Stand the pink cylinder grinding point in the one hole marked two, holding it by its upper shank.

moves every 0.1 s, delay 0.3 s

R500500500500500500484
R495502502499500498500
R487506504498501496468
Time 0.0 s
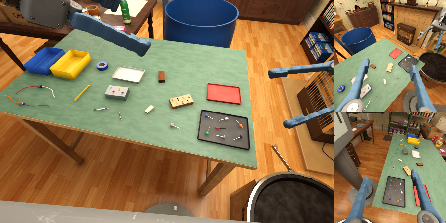C552 R569574319417555512497474597124e642592251 L483538335564556553550522416124e377554306

R477512508495502491500
R468518510492503485460
R462524512489504480500e494480550
R459529514488505476484e486479563
R458533514487506473500e477479571
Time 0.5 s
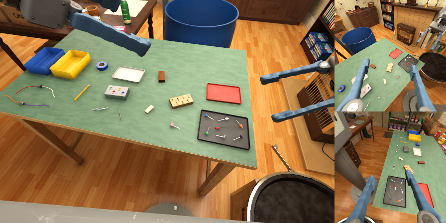C552 R564577321421561510496478598082e642591254 L483538335564556553550522416124e377554306

R459535514487508471483e469477575
R461536513488509469500e461475575
R463536512489509469483
R464536512490509469500
R464536512491509469484e445462563
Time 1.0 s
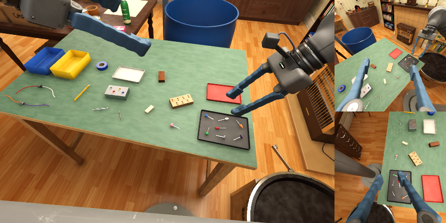C552 R546590326449586501500498600045e635582280 L483538335564556553550522416124e377553306

R465537512493509468500e441454559
R466538512494510468500e434453554
R467539511495510468500e425458547
R467540511496510469500e416464540
R469539511497508471500e414473531
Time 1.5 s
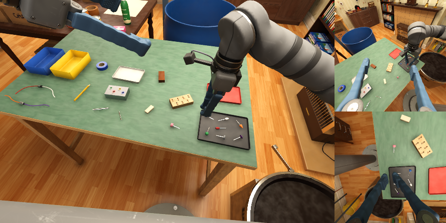C552 R531606331493599491515509598014e613568309 L483538335564556553550522416124e377553306

R472537510499507474500e416483521
R476534508500506478500e425491513
R479531507500504483500e436498506
R483525506500503489500
R487520504500501494500
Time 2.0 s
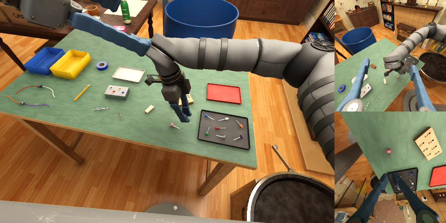C552 R517622336535592484531505595014e578553325 L483538335564556553550522416124e377553306

R492514502
hold
R498503501501500500500
hold
hold
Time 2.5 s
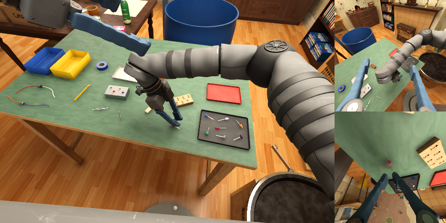C552 R511631338547586482535501594014e558554326 L483538335564556553550522416124e377554306

hold
R500506500500501501500
R501513500
R501518500
R500520500500501500500
R500517500
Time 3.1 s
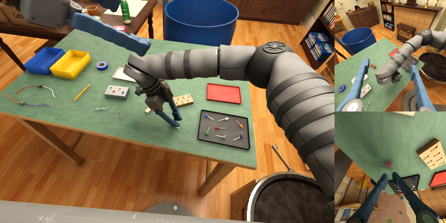C552 R511632338547587483535500594014e558555326 L483538335564556553550522416124e377554306

R500514500
R500510500
R500506500
hold
R500502500
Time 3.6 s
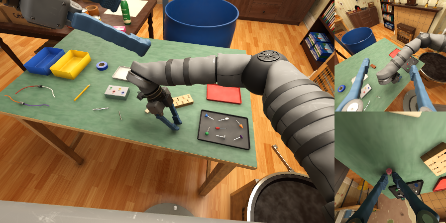C552 R511639338547587482536500593014e557560325 L483538335564556553550522416124e377554306

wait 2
R500502500500500500493
R500502501500500500493
R500503501500500500493
hold
R500502500500500500494
hold
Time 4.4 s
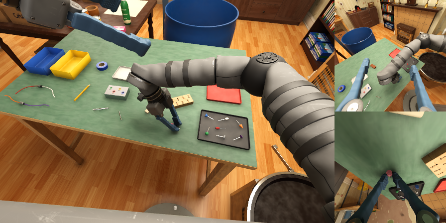C552 R511641338546587482536500593010e557561325 L483538335564556553550522416124e377554306

hold
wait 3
R500497500
R500492501500500501500
R501484505503501503500
R501477509506502506500
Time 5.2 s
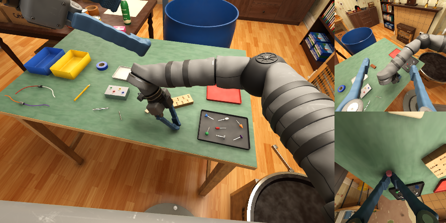C552 R511641338546587482536500593002e557561325 L483538335564556553550522416124e377554306

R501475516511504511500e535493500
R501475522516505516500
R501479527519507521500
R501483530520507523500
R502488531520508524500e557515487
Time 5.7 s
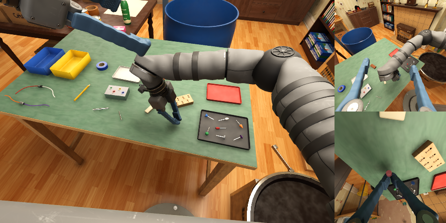C552 R511633342538592489539495592002e563557326 L483538335564556553550522416124e377554306

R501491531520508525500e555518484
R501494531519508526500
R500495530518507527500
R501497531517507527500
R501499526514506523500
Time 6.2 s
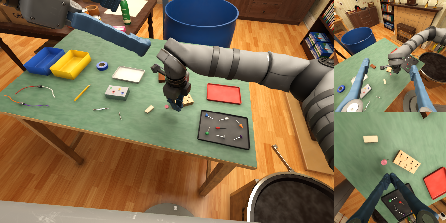C552 R512627354505599514552485584000e586562322 L483538335564556553549522416124e377554306

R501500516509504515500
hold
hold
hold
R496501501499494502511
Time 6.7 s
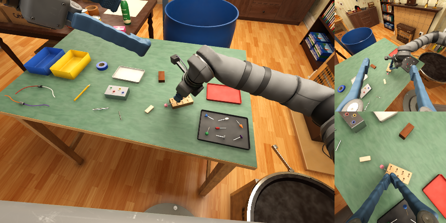C552 R512626365476591534564489576000e604576312 L483538335564556553550522416124e377554306

R491502501498487503500
R487504502496478506500
R485506502496471509500
R484507502496467511500
R485508502498465514500
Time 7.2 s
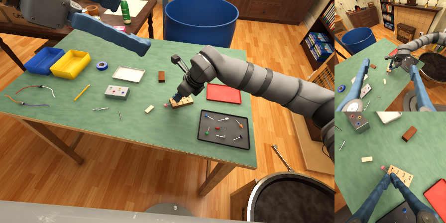C552 R510627365471591531557491582008e605577311 L483538335564556553550522416124e377554306

R485509501499465515500
R486511501501467516500
R488512502502473515500
R489514502502480512500
R492514501
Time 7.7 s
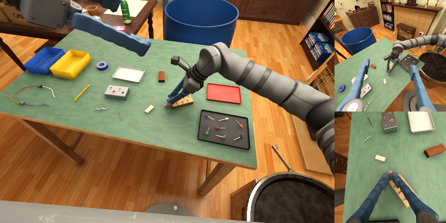C552 R503630366446584505512502599011e604581310 L483538335564556553550522416124e377554306

R496512500501495503500
R498508500
R500504500
hold
hold
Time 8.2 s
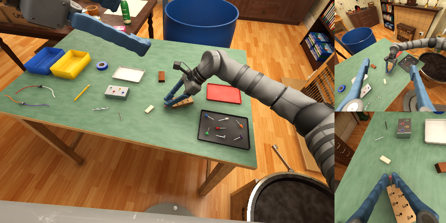C552 R500636366436577493490500599011e599586310 L483538335564556553550522416124e377554306

R500500500
hold
R500501500
R500504500
R500506500499499500500
R500506500
R500504500
hold
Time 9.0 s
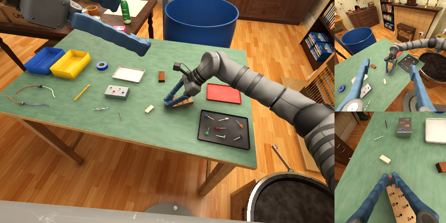C552 R500637366436577493490500599011e599586310 L483538335564556553550522416124e377554306

hold
R500500500500500500489
hold
hold
hold
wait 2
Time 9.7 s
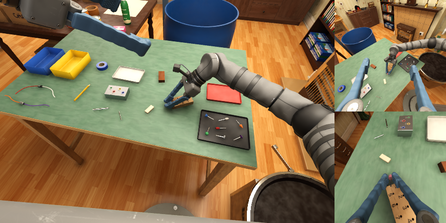C552 R500638366436576492489501599011e598587310 L483538335564556553550522416124e377554306

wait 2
R499498499
R499495498501501500500
R498492494501505501500
R498491491502510503500
R498493487502517505500e524520475
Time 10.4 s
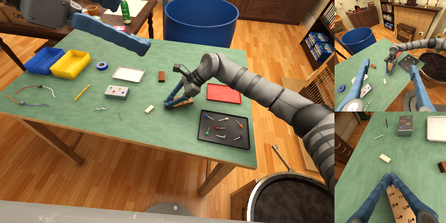C552 R500638366436576492489501599002e598587310 L483538335564556553550522416124e377554306

R499495484503522508500
R499497484504525510500
R500499484504526512500
R500501484503526513500
R500503485503525514500
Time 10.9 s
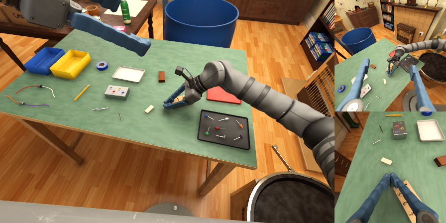C552 R499635361432573509510497599002e606592303 L483538335564556552549522416124e377554306

R500505487503521513500
R500507490503517511500
R501507494502511508500
R500507497
R500505499
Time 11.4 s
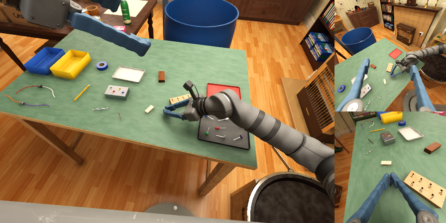C552 R499636355428559537544498590002e614606285 L483538335564556552549522416124e377554306

R500503499500501500500
hold
hold
hold
R500501500500500500510
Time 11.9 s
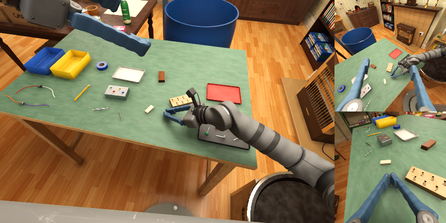C552 R499638354428555543551499586002e614612277 L483538335564556553550522416124e377554306

R500501500500500500508
hold
R500500500
hold
hold
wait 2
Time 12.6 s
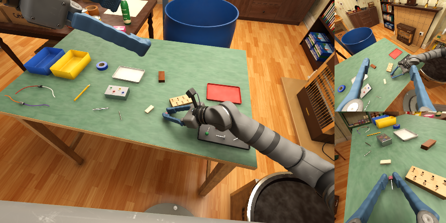C552 R499639354428555543551499586014e614612277 L483538335564556553550522416124e377554306

R500497500
R501494500499500499500
R502490499496500493500
R503489498491500485500
R503490498485499475500
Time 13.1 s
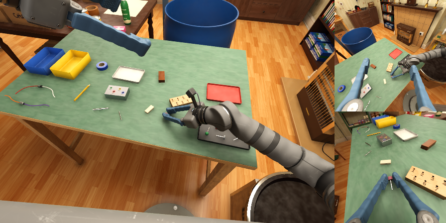C552 R499638354428555543551499586014e614612277 L483538335564556553550522416124e377554306

R505493498481499467500
R506495497478500461500
R507495496477500459500
R507495496476500458500
R508495496476499458500
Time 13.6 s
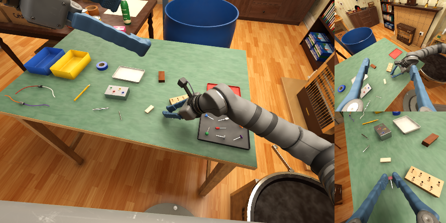C552 R500635353440571536550499586014e610601293 L483538335564556553550522416124e377554306

R507495496475499458500
R506494497476499460500
R504494498478500463500
R503494498481500468500
R502495499486500476500
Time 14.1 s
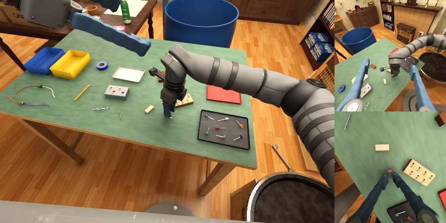C552 R503634352498600503548499587014e583571321 L483538335564556553550522416124e377553306

R501496500491500483500
R500498501495500491500
hold
R500500500
hold
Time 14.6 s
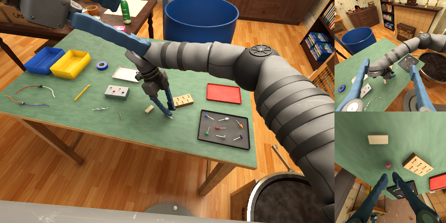C552 R505632351540589477548501588014e549556325 L483538335564556553550522416124e377554306

hold
R500506500501499499500
R500513499501497499500
R500519499e497515498
R501520499
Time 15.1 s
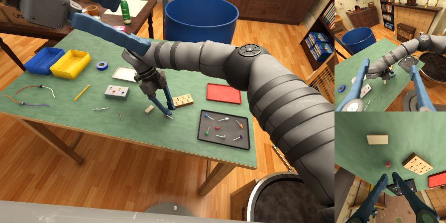C552 R504632351543587476548501588014e545555324 L483538335564556553550522416124e377554306

R501518500500499500500
R500514500
R500510500
R500506500
hold
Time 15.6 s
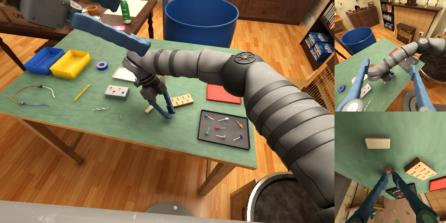C552 R505638351545587477546500589014e544560324 L483538335564556553550522416124e377554306

hold
R499502500500499500486
R499503500
hold
R499503500500500500500
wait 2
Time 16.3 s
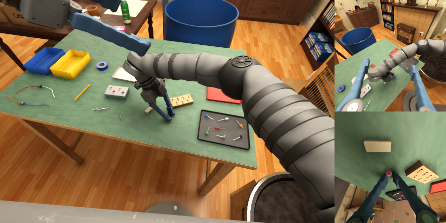C552 R504641351545587478545500589014e544561323 L483537335564556553550522416124e377554306

hold
hold
R500497500
R501492500501500500500
R502483503503501503500
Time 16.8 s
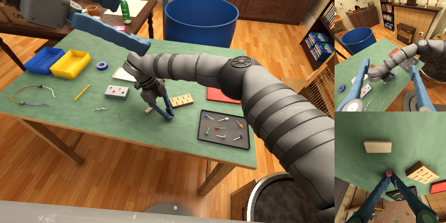C552 R504641351545587478545500589001e544562323 L483538335564556553550522416124e377554306

R503476507507502507500
R504472513513503514500
R506474517519505520500
R507478521522506524500e578511498
R507483523523507526500e577521492
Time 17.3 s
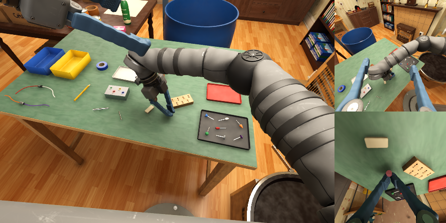C552 R505635352540590482546497589001e548559324 L483538335564556553549522416124e377554306

R507488524522507527500e574523486
R507491524522507528500e570527480
R507494523521506529500
R507497523520506530500
R508501523519506530500
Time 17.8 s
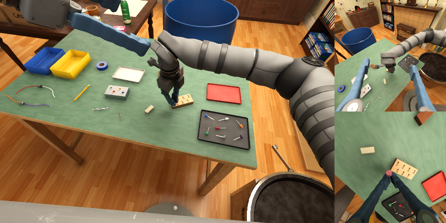C552 R508627361506599511556488582001e578562324 L483538335564556553549522416124e377554306

R508504522519506530500
R508508520517505528500
R507512517515504524500
R505515512510502517500
R503516507506501510500
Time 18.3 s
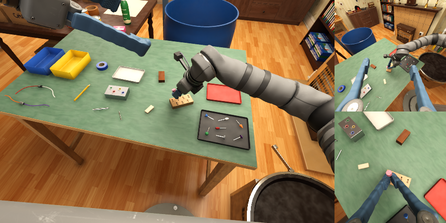C552 R510627371467586538568494573001e604580310 L483538335564556553549522416124e377554306

R502513504
R501509502
R500505501
hold
R499501499500500500500
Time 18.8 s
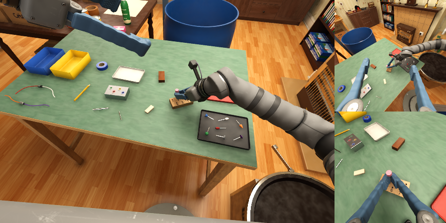C552 R512632375452573548570499571001e612594297 L483538335564556553550522416124e377554306

hold
hold
hold
R501502500501499501500
R502503500502499501500
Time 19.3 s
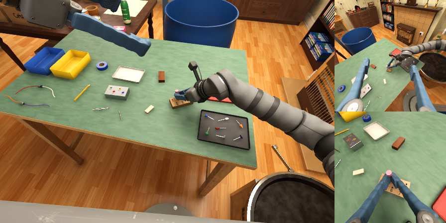C552 R512633375452573549570499571001e612595296 L483538335564556553550522416124e377554306

R502504500502499501500
R501504500
R500505500
R500504500
hold
R500502500
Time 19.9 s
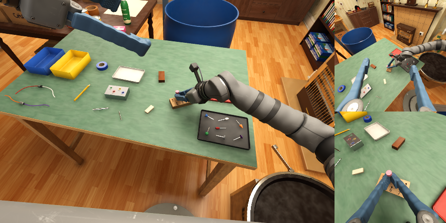C552 R512634375450572549570499572001e613596295 L483538335564556553550522416124e377554306

hold
hold
R500500500
R500499500
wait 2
R500499500
hold
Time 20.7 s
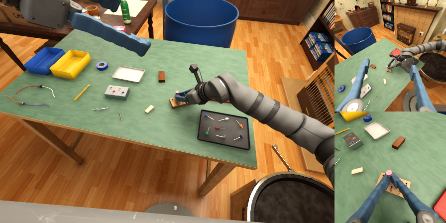C552 R512635375450572549570499572001e613597295 L483538335564556553550522416124e377554306

R500499500
R500499500
hold
hold
hold
R500500500500500500510
R500500500500500500506
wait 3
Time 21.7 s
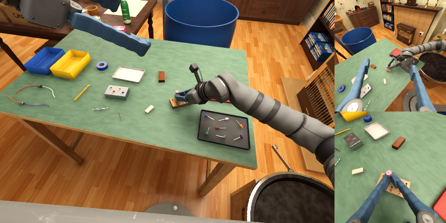C552 R512635375450571549570499572002e613597295 L483538335564556553550522416124e377554306

hold
hold
hold
hold
hold
